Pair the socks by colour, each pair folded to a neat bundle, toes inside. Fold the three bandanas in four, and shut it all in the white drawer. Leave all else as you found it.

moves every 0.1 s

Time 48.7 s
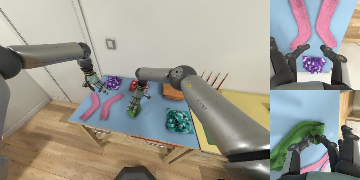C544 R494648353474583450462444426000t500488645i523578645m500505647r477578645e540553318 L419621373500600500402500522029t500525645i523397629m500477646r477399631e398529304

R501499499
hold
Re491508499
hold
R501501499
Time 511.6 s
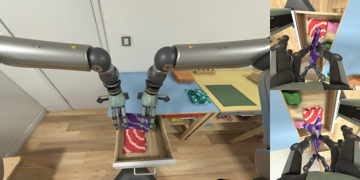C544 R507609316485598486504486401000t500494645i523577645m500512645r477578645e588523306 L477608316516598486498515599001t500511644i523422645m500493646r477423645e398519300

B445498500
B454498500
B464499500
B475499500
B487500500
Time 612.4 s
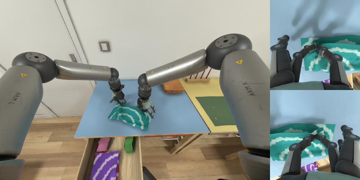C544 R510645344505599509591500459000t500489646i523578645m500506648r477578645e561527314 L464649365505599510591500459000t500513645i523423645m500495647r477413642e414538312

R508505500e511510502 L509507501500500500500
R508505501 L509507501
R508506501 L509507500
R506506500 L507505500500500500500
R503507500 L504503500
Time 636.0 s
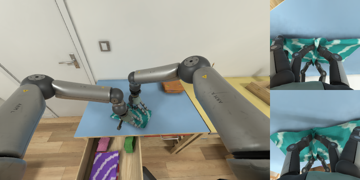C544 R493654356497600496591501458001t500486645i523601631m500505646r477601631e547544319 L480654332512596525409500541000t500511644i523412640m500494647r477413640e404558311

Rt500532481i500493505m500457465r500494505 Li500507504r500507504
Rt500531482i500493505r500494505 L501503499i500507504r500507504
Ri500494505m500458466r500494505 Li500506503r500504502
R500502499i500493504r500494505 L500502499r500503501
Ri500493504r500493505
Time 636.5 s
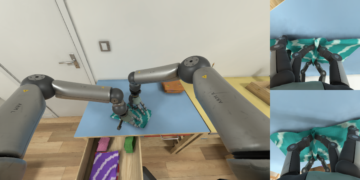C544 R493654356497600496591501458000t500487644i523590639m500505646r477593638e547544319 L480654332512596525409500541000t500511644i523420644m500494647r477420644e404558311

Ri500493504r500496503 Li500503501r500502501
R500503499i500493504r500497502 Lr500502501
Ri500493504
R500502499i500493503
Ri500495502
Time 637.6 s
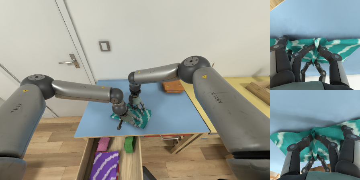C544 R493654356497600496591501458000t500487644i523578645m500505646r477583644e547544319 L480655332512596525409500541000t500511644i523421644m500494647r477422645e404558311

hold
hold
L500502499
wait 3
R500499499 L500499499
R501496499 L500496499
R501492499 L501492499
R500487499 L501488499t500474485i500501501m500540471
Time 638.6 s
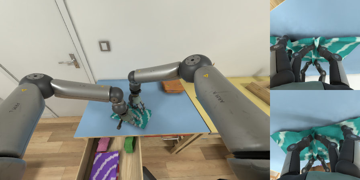C544 R493652355497600496591501458000t500487644i523578645m500505646r477582644e547543318 L481652332512596525409500541000t500511644i523422645m500494647r477422645e404557311

R500485498 L500486498
R501486498 L500487498t500473484m500541470
R501489499 L500489499m500542469
R500492499 L500492500t500472483m500542468
Lm500543467
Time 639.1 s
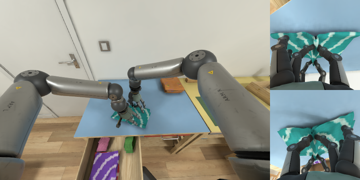C544 R492646355497600496591501458000t500487644i523578645m500505646r477582644e548539318 L480646332512596525409500541000t500511644i523422645m500494647r477422645e403553311

L501498499t500471482m500543466
Lm500544465
hold
R501499499
hold
R501496499 L500497499
R501491499 L500491499
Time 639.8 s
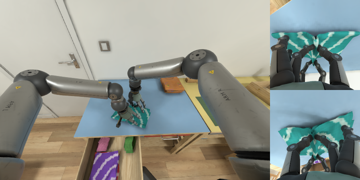C544 R493645355497600496591501458000t500487644i523578645m500505646r477582644e549538318 L480646332511596525409500541000t500511644i523422646m500494647r477422645e403553311

R500484500 L500484499
R500478499 L500478498e500481499
R501475499 L500475498500500501500e503471499
R501473499500500499500 L500473498e504472498
R501474499499500499500 L500474498e501480497
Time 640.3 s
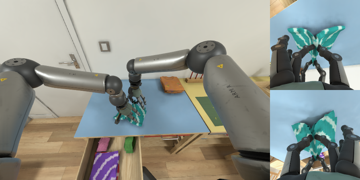C544 R493633356498600496591500458000t500487644i523578645m500505646r477582644e549532316 L480634332511596525409500541000t500511644i523422646m500494647r477422645e403542310

R500475499 L500475499500501500500e500481496
R501473498499502500500 L500473498500503500500e500472493
R503472496499504501500 L500472496499504501500e498471492
R505472493499505501500 L500472494499505501500e497481493
R507474491498505501500 L501474493499505501500e495486494
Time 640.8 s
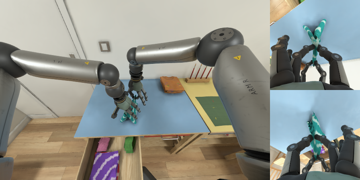C544 R494618354497600494588500453000t500487644i523578645m500505646r477582644e552524314 L480619330512596524412500547000t500511644i523422646m500494647r477422645e402529306

R506478490498506501500 L500479493499506501500e496488494
R506484490499508500500 L499485493499507501500
R506489489499509500500 L499489493499509501500
R507492488499511501500 L499492493499511501500
R508494487499512501500 L499494492499512501500
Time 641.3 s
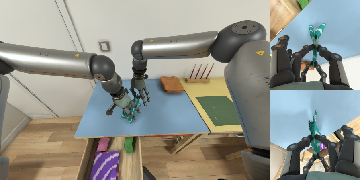C544 R497611348494600493579500439000t500487644i523578645m500505646r477582644e560520312 L480612327514597519421499562000t500511644i523422646m500494647r477422645e400525303

R509495485499512501500 L498494491499512501500
R508495484499512501500 L497495491499512501500
R508496484499512501500e516498496 L498496492499512501500
R508496483499512501500e515493494 L498496492499512501500
R508497483499512501500e514494494 L498497492499511501500
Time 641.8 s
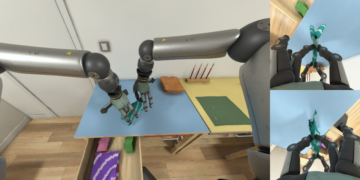C544 R501609339490599493563501422000t500487644i523578645m500505646r477582644e571519309 L479610323517598514437499578000t500511644i523422646m500494647r477422645e396524301

R507498483499512501500 L498497493499511501500
R507498484499512501500 L498498494499512501500
R506498486499512501500 L499498495499512501500
R505499486499512500500 L499499495499512501500
R505499485499512500500 L499499495500512501500e499496498
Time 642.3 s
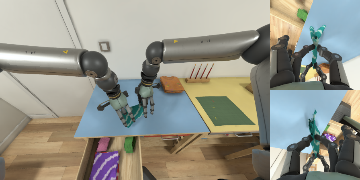C544 R503608331487599494543500410000t500487644i523578645m500505646r477582644e579519307 L478609320518598508457500590000t500510644i523422646m500494647r477422645e395524300

R505499485500512501500 L499499495500512501500e500497499
R504499485500512501500 L499498496500511501500
R504500486500512501500 L499499496500511501500
R504500486499512500500 L499500497500512501500
R504500486499512500500 L499500497499512501500
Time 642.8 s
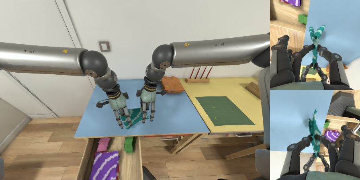C544 R505608324485599497522500402000t500487644i523578645m500505646r477582644e585521306 L478609319518598504478500598000t500510644i523422646m500494647r477422645e394523300

R504500485500512501500 L499499497499512501500
R503500485500512501500 L499499497500512501500
R503499487500510500500 L499499498500510501500
R502499490499508500500 L499500499500508501500
R501500494500505500500 L499500499500505501500
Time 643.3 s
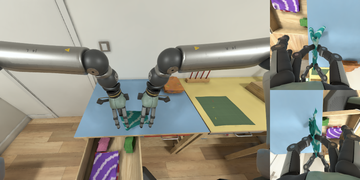C544 R506608318483599499503500400000t500487644i523578645m500505646r477582644e589522304 L478609318517599500497500600000t500510644i523422646m500494647r477422645e395522300

R501500497500502500500
hold
hold
R501500499
hold
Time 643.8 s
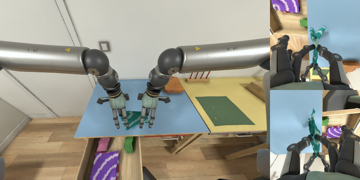C544 R506608318483598500502500400000t500487644i523578645m500505646r477582644e590522304 L478609318517599500498500600000t500510644i523422646m500494647r477422645e396522300

hold
hold
hold
hold
hold
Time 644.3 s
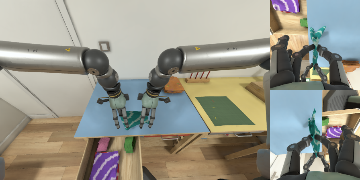C544 R506608318483598499502500400000t500487644i523578645m500505646r477582644e590522304 L478609318517599500498500600000t500510644i523422646m500494647r477422645e396522300

hold
hold
hold
hold
hold
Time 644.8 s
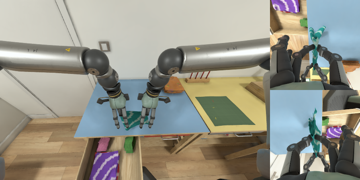C544 R506608318483598499502500400000t500487644i523578645m500505646r477582644e590522304 L478609318517599500498500600000t500510644i523422646m500494647r477422645e396522300

hold
hold
hold
hold
B497503500
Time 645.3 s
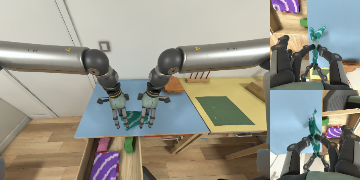C544 R506608318483598499502500400000t500487644i523578645m500505646r477582644e590522304 L478609318517599500498500600000t500510644i523422646m500494647r477422645e396522300

B491511500
B482521500
B474530500
B469537500
B464543499
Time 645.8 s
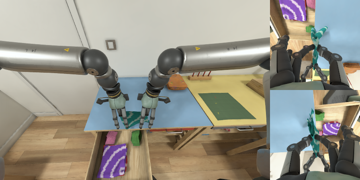C544 R506608317483598500502500400000t500487644i523578645m500505646r477582644e592522306 L478608317517599500498500600000t500510644i523422646m500494647r477422645e397522302

B461547499
L499501500500500500500 B460547499
B460547499
B464543500
B467540500
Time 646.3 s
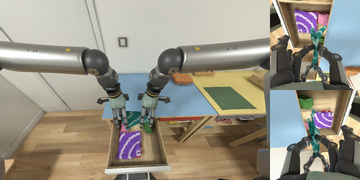C543 R506608318483598500502500400000t500487644i523578645m500505646r477582644e592522306 L478609318517598500499500600000t500510644i523422646m500494647r477422645e398523303

B473531500
B480523500
B489514500
hold
hold
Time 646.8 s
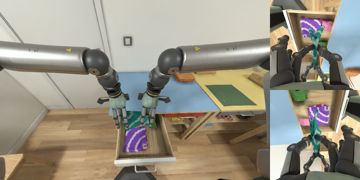C543 R507608318483599500502500400000t500487644i523578645m500505646r477582644e591522305 L479609318517598500499500600000t500510644i523422646m500494647r477422645e396523301

hold
hold
hold
hold
hold
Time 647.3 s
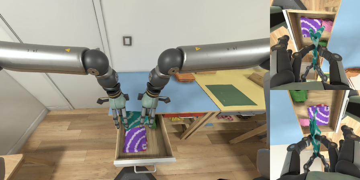C544 R506608318483598500502500400000t500487644i523578645m500505646r477582644e590522304 L478609318517599500499500600000t500510644i523422646m500494647r477422645e396523301

hold
hold
hold
R500499498 L500499498500500500500
hold
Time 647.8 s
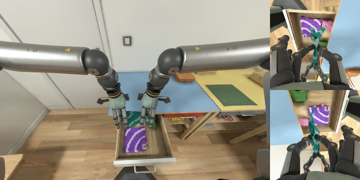C544 R506608317483598499502500400000t500487644i523578645m500505646r477582644e590522304 L478609318517599500499500600000t500510644i523422646m500494647r477422645e396522300

hold
hold
hold
R500502504 L499502505
R500505510 L499504510
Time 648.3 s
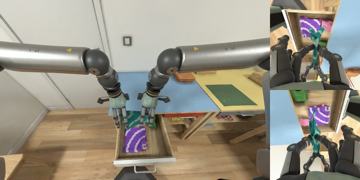C544 R506609319483599499502500400000t500487644i523578645m500505646r477582644e589522305 L478610320517599500499500600000t500510644i523422646m500494647r477422645e396523301

R499508515 L500507515
R499511518 L500510518500499501500
R499513517500500499500 L500512518
R499514515501500499500 L500513515
R499515512 L500514512501500500500
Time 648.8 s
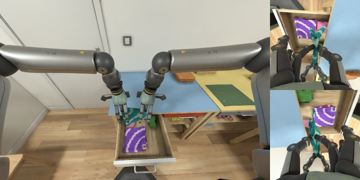C544 R506616328484599500502500400000t500487644i523578645m500505646r477582644e586526307 L478616329516599500498501600000t500510644i523423646m500494647r477422645e399526303

R499516508502500500500 L500516509502500500500
R499517506503500500500 L501517506503500500500
R500519505503500500500 L501518505503499500500
R500520504503501500500 L500520504503499500500
R500521503503501500500e497509504 L500521503504500500500e503509504
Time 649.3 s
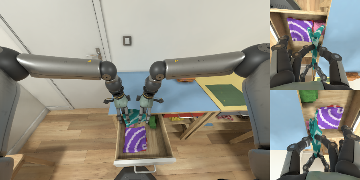C544 R505627332484599504502504400000t500487644i523578645m500505646r477582644e584532310 L478627332516599504497496600000t500510644i523423646m500494647r477422645e400532306

R500518501503500500500 L500518501
R500512500503500500500 L500512499502500500500
R500506499 L500506499
L500501499501500500500
hold
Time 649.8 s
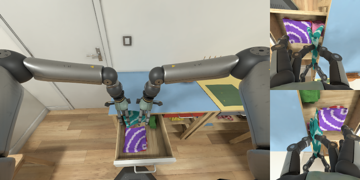C544 R505632332484599507502507400000t500487644i523578645m500505646r477582644e584534311 L478632333515599507497493600000t500510644i523423646m500494647r477422645e401535307

hold
hold
hold
hold
hold
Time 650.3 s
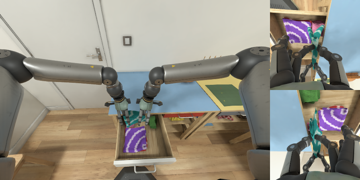C544 R505632332484599507502507400000t500487644i523578645m500505646r477582644e584534311 L478632333515599507497493600000t500510644i523423646m500494647r477422645e401535307

hold
hold
hold
hold
hold
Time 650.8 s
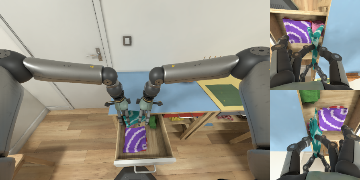C544 R505632332484599507502507400000t500487644i523578645m500505646r477582644e584534311 L478632333515599507497493600000t500510644i523423646m500494647r477422645e401535307

hold
hold
hold
hold
hold
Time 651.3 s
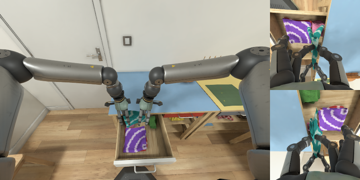C544 R505632333484599507502507400000t500487644i523578645m500505646r477582644e584534311 L478632333515599507497493600000t500510644i523423646m500494647r477422645e401535307

hold
hold
hold
R500503500 L500503500
R500507502 L499507502501500500500
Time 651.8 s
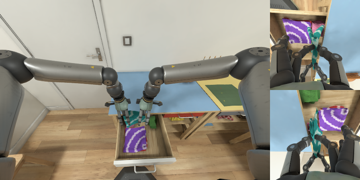C544 R505633333485599507502507400000t500487644i523578645m500505646r477582644e584535311 L478633333515599507497493600000t500510644i523423646m500494647r477422645e401535307

R499511503501500501500 L499511503
R498513503 L499513503502500500500
R499513502501500500500 L499514502
R500512500502500500500 L499512501502500500500
R500509499 L499508500
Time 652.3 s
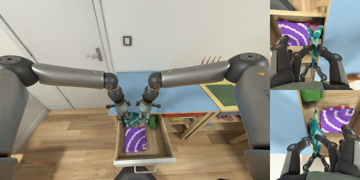C544 R505640334484598509502510400000t500487644i523578645m500505646r477582644e583539312 L477640335515598510497490599000t500510644i523423646m500494647r477422645e401539308

R500506499501501500500 L500506498501500500500
R500504497 L500504496
R500503494 L500503494
R500501489 L500501490
R500500486 L500501486
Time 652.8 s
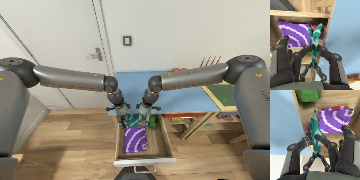C544 R505642331484598510501510400000t500487644i523578645m500505646r477582644e583541313 L477642332515598511497490599000t500510644i523423646m500494647r477422645e401541308

R501500484 L500501484
R501501484 L500501484
R500502485 L500501485
R500502487499500500500 L500502486499500500500
R500503487 L500503487498500500500e500499500
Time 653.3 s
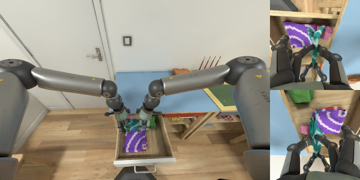C544 R505643324484598509501509400000t500487644i523578645m500505646r477582644e584542313 L477643325515598510497490599000t500510644i523423646m500494647r477422645e400542308

R500504488498500500500e498502501 L500504488498500500500
R501505487497500500500e498502501 L501504488498500500500
R501505488498499500500e498503501 L501505488498500500500
R500506488498499500500 L500506488498501500500
R500506489498500500500 L500506489498501500500
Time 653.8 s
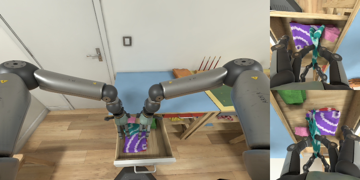C544 R505647317484599505502505400000t500487644i523578645m500505646r477582644e583544313 L478647318515599506498494600000t500510644i523423646m500494647r477422645e400544309

R500505491498500500500 L500505491498500500500
R500503494 L500503494
R501501496 L500501496
L500500498
R500500499
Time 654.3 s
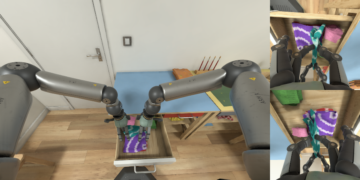C544 R505648315484599503502504400000t500487644i523578645m500505646r477582644e583545313 L478649316515599504497496600000t500510644i523423646m500494647r477422645e400545309

hold
hold
hold
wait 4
R500501499 L500502499
R500504499501500500500 L500504499501500500500
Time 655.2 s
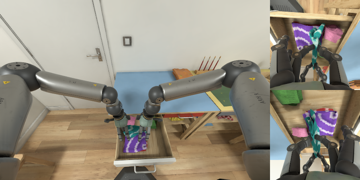C544 R505649315484599503502504400000t500487644i523578645m500505646r477582644e583546314 L478649316515599504497496600000t500510644i523423646m500494647r477422645e400545309

R501507498503501500500 L500506498503500500500
R501508497504501500500 L500508497504500500500
R500508497504500500500 L501508497503500500500
R500508497503500500500 L501508497503500500500
R500507496 L500508496
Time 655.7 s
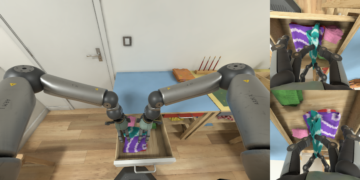C544 R505654315484598509501509400000t500487644i523578645m500505646r477582644e582549314 L478654315515598510497490600000t500510644i523423646m500494647r477422645e401549310

R500507495500500500500 L500507495500500500500
R500507494499500500500 L500506494499500500500
R500506493 L500506493498500500500
R500506492499500500500 L500506491
R500505491499500500500 L500505491499500500500
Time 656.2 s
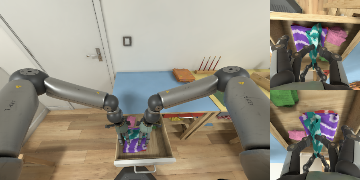C544 R505658311484598508501508400000t500487644i523578645m500505646r477582644e582552315 L478658312515598508497492600000t500510644i523423646m500494647r477422645e402552310

R501504492499500500500 L500504492
R501502494 L500503494
R500501496
hold
L500499499
